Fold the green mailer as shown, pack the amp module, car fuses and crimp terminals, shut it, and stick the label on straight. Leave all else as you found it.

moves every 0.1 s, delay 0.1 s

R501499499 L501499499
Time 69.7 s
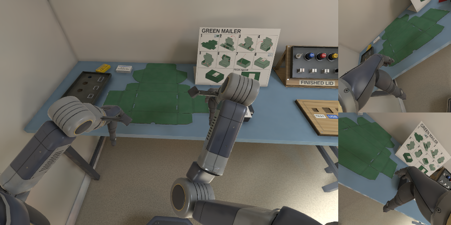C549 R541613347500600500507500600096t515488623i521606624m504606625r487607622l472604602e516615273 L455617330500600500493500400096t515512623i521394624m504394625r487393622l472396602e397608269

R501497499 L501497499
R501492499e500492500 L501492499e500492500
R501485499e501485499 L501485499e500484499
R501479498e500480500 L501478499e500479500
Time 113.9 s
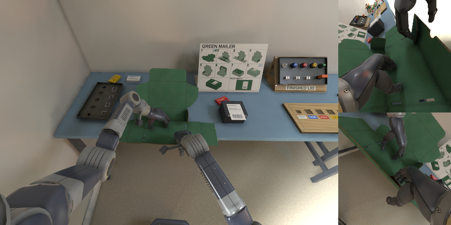C549 R514667338500600500481500598059t515510624i521585625m504583625r487584622l472586609e558635248 L487672372500600501401500484055t516487624i521416625m504418625r488416621l473414609e446615297

hold
Ri500498501
hold
hold
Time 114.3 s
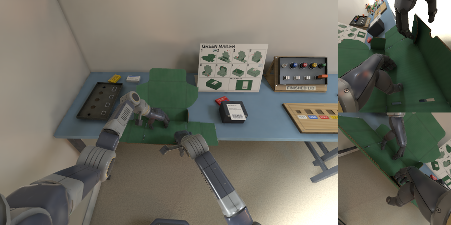C549 R514667338500600501481500598058t515510624i521584625m504583625r487584622l472586609e558635248 L487672372500600501401500484055t516487624i521416625m504418625r488416621l473414609e446615297

Ri501498500
R502499503
R514493513500498500500
R528486522500497500500i500499500
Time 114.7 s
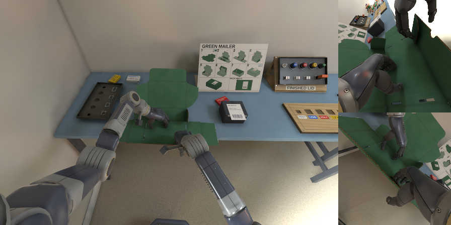C549 R514667339500600501481500598058t515510624i522583625m504583625r487584622l472586609e558635248 L487672372500600501401500484055t516487624i521416625m504418625r488416621l473414609e446615297

R534476517500496500500
R532468504500495500500i499501500
R523462487
R513463477
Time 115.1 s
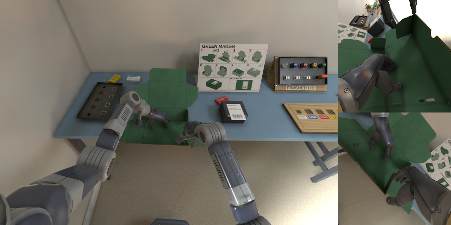C549 R527657344500600501474499597057t515510624i521582625m504583625r487584622l472586609e560634252 L487672372500600501401500484055t516487624i521416625m504418625r488416621l473414609e446615297

R505477483
R500492494
hold
hold
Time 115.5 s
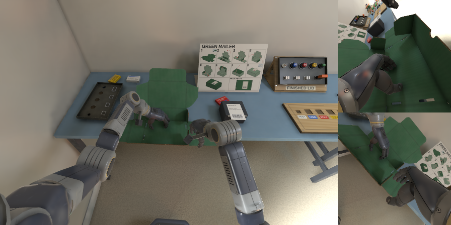C549 R531646338500600501474499597058t515510624i521583625m504583625r487584622l472586609e560635250 L487672373500600501401500484055t515487624i521416625m504418625r488416621l473414609e446615297

hold
R479501505500496500500t500499500i500501500m500501500r500501500l500501500e505497512
R460503509499491500500
R456506509499489500500
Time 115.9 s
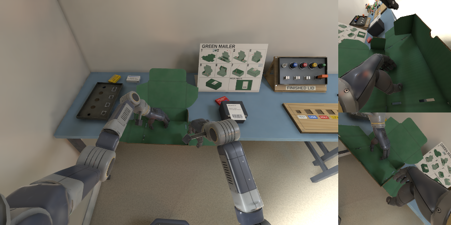C549 R527646339500600501472499596058t515510624i521583625m504584625r487584622l472586609e560634252 L487673373500600501401500484055t516487624i521416625m504418625r488416621l473414609e446615297

R459511508500488500500
R470520505500490500500
R482528503500494500500
R491532505
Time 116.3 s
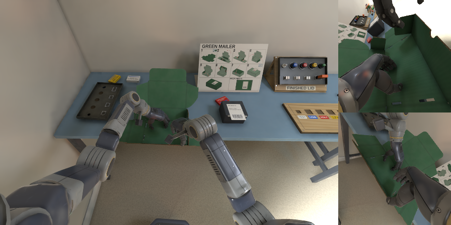C549 R511652342501600499456501590059t515510624i521584625m504584625r487585622l472587609e561632260 L487673372500600501401500484055t516487624i521416625m504418625r488416621l473414609e446615297

R497532509
R500527517
R500521524
R500520521
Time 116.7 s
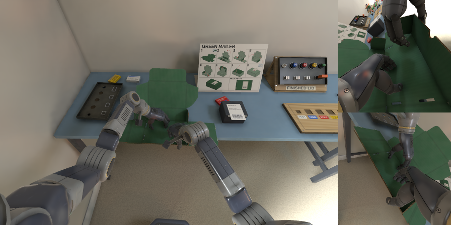C549 R508665346501600499454501589060t515509624i521584625m504584625r487585622l472587609e560632260 L487673373500600501401500484055t516487624i521416625m504418625r488416621l473414609e446615297

R500521513
R500519505
R500515501 L497511496
R501513499 L498500496
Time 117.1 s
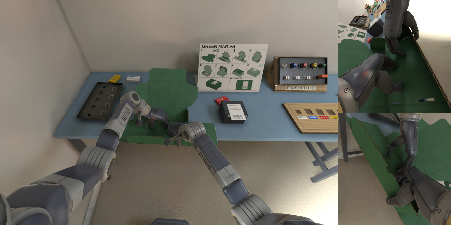C549 R508672353500600500454500589059t515509624i521583625m504583625r487585622l472587609e560631264 L487673372500600501401500484055t516487624i521416625m504418625r488416621l473414609e446615297

Rm500503501 L497485496499500500500
Ri500504501m499504501 L496466498500496500500
Rt499503500m499506501 L493456498500492500500t500501500m500499500
Ri500506501 L487456497500489500500t500501500
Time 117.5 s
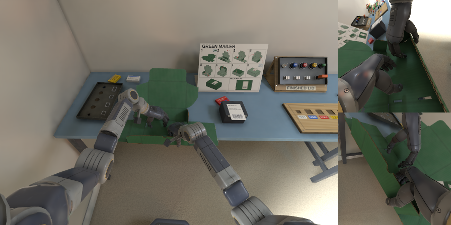C549 R508673353499600502454497589059t515507624i521581625m504581625r487585622l472587609e560631263 L486665371499600500402500481057t515488624i521417625m504417625r488416621l473414609e444617295

Rt499504500i501507500m500506501 L489473499500492500500
Ri501507500 L496491501
Rt499504500i501508500
hold
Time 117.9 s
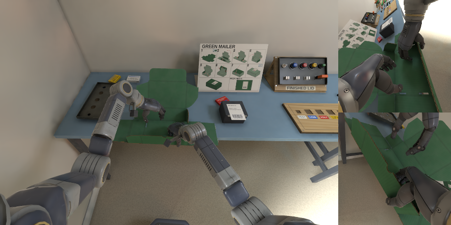C549 R508673354499600503454497589060t515508624i521582625m504584625r487585622l472587609e560632263 L482653371500600501404500471058t515489624i521417625m504416625r488416621l473414609e442618293

R500500500500500500500t499504500i500509501
hold
Rt499503500i500501500m500502501
Ri500496500m500500501
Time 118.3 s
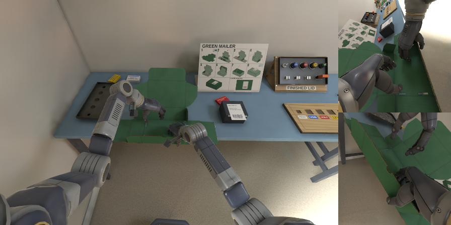C549 R508672353498600504455496589063t515511624i521590626m504587625r487585622l472587609e560632261 L482653370500600500404500471058t515489624i521417625m504416625r488416621l473414609e442618292

Rt500501500i500495500m500499501
R500501498t500502500i500501500m500501500r500499500 L500499498
Rt501505500i499500500m500498499r500498500l500498500
Rt501507500i500499500m500497499
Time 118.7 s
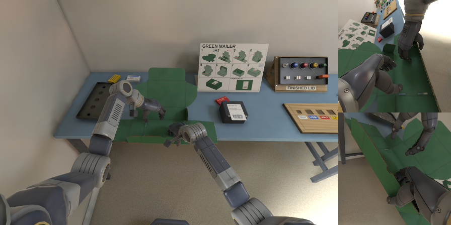C549 R508672353498600503455496589060t514512624i521587626m504588626r487585622l472587609e560632261 L482653370500600501404500471058t515489624i521417625m504416625r488416621l473414609e442618292

R501504496498500499500t501507500 L496494500500498500500
R502509493496500498500t501508499i500497500m500496500r500499500l500499500 L490486500500495500500
R502510493t500505499m500497500r500498500 L480485500500490499500
R501511493t500502500i500496500l500499500 L472491501500486499500
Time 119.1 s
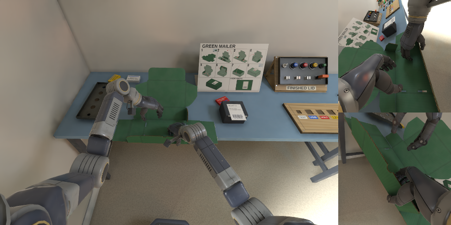C549 R509673353499600503455497589057t515516624i521589625m504588625r487583622l472584609e560632261 L479649370500600501406500466058t515489624i521417625m504416625r488416621l473414609e441618292

Ri500496500 L463497507500483500500
Rt500499500i500497500m501496501 L457502514500482500500
L454505519499483500500
Rt500499500m501497501 L454507523500483501500
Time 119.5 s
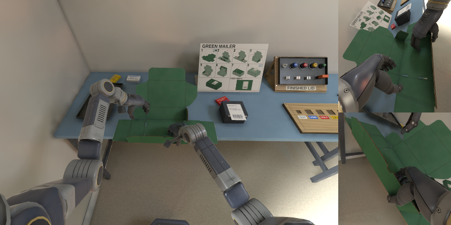C549 R509673353499600503455496589058t515516624i521589625m503588624r487581622l472583609e560632261 L462649375501600500418501443058t515489624i521417625m504416625r488416621l473414609e438620289

Rt500499500i500498500 L458509526500483501500
L462511528500483500500
Rt500499500 L472512529501483500500
L484515528501484501500
